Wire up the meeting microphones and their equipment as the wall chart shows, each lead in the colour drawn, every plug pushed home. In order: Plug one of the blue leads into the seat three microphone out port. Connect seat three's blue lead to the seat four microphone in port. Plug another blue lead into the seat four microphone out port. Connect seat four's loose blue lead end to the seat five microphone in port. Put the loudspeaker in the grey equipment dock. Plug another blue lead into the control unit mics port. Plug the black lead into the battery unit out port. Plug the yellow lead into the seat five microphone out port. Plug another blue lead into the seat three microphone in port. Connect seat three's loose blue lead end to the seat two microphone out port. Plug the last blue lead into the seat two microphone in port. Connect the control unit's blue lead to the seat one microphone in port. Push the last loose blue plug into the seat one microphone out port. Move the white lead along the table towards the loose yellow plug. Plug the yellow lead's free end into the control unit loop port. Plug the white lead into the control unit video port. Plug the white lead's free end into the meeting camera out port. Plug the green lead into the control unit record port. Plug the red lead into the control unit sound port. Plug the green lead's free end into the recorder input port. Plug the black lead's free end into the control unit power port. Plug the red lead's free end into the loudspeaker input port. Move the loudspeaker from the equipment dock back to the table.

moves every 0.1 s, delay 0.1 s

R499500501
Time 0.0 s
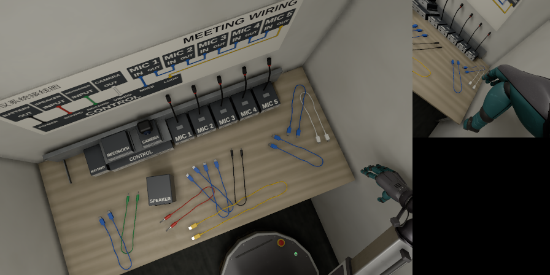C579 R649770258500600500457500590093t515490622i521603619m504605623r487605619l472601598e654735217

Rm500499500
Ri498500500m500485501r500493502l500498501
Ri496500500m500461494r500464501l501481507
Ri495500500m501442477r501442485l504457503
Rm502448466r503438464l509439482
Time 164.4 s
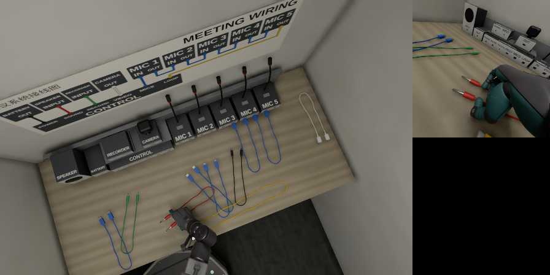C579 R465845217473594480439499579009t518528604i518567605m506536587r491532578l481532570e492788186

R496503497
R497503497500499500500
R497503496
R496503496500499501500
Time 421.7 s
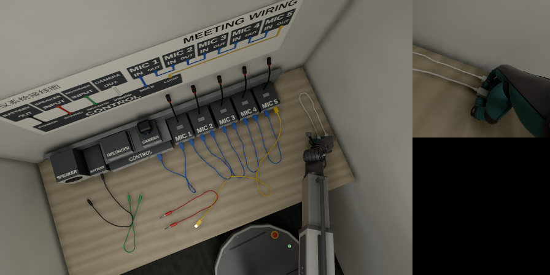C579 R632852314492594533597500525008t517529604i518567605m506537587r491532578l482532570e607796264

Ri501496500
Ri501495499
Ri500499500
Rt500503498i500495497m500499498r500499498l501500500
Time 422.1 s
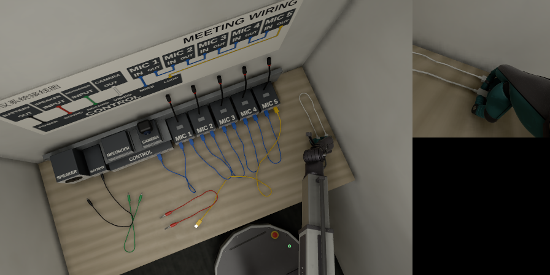C579 R632852313492594533597500525002t518533604i519562605m506537587r491532578l482532570e607797264

Rt501510495i502490494m500498496r500499496l501500497
Rt501514492i503485490m500498496l502499496
Rt501510495i502490494m500498496r500499496
Rt501511494m500498496r500499496l502500496
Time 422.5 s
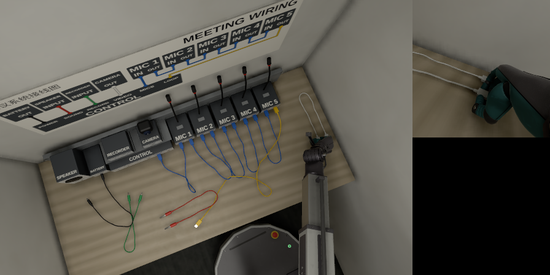C579 R632852313492594533597500525000t518533603i520560603m507535583r491531575l482531567e607797264

Rt501512493i501489494m500498496r500499496l501500496
Rt501514492i502487493m500499496r500499496
Rm500499496r500499496l501499496
Rm500499496r500499496l501500496
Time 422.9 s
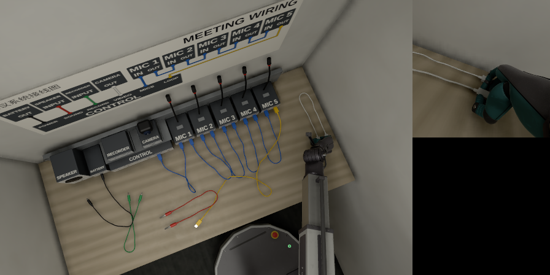C579 R632852313492594533597500525000t519534604i521560603m507533579r492530571l483531562e607797264

Rm500499496r500499496
Rt501514491m500499496r500499496l500500498
Rr500500497l501499504
Rl501499504
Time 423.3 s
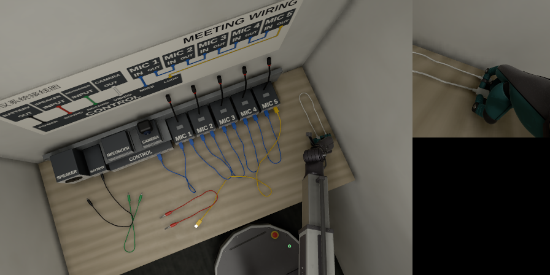C579 R633852313492594533597500525000t519534604i524560604m507531573r492528568l484530560e607797264

hold
Rl501500504
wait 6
R499493501
R499483501
R499474501500502500500
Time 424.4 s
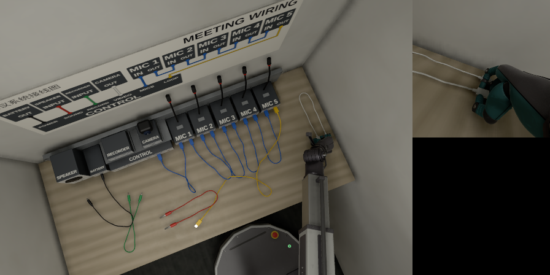C579 R632851313492594533597500525000t518534605i524560604m507531573r492529568l483529561e607796264

R499471500500506500500
R498473498500511499500
R496477496500516499500
R493483493500518500500
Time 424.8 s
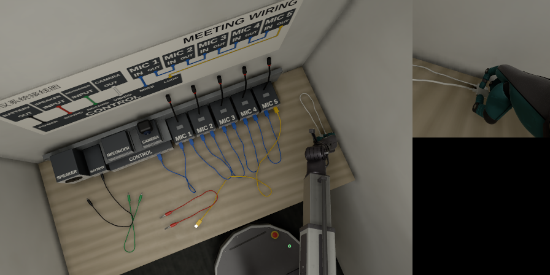C579 R632839313496594534599499514000t518534605i524560604m507531573r492529568l483529561e603784266

R491488489500519500500
R489493485500519500500
R487497484500519500500
R487499483499519500500
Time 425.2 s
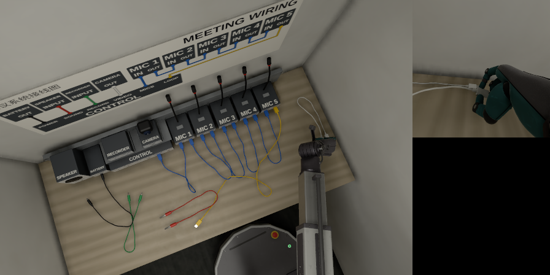C579 R629834308504594534600499490000t518534605i524560604m507531573r492529568l483529561e598781267

R487500483499518500500
R488501483499519500500
R487501484499519500500
R487501484500519500500
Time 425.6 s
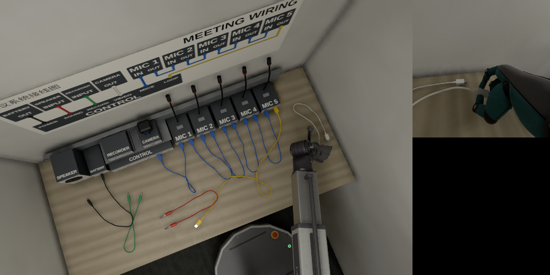C579 R624834300514594531592499460000t518534605i524560604m507531573r492529568l483529561e589781269

R487501483500518500500
R488501483499518501500
R488501484499519501500
R488501484499519500500
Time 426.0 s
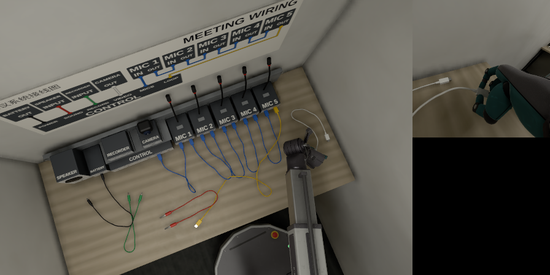C579 R619834292521594527578500438000t518534605i524560604m507531573r492529568l483529561e585781270

R488502484499519500500
R488504484499519500500
R489508486500519501500
R491513489500519501500
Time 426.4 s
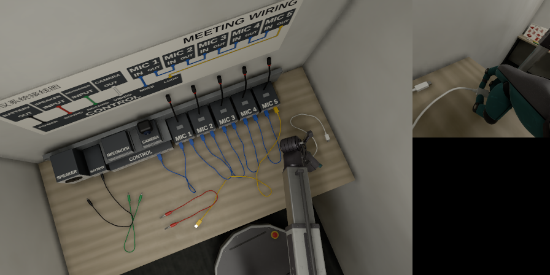C579 R615835285528594519558499419000t518534605i524560604m507531573r492529568l483529561e582783272

R494518493499518501500
R497524497499511500500
R499528499500505500500
R499526500
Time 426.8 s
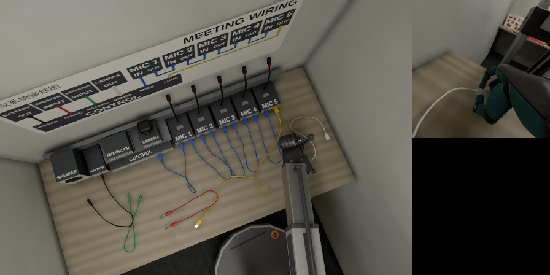C579 R613843282532594513541499409000t518534605i524560604m507531573r492529568l483529561e583791276

R500519500
R500511500
hold
hold
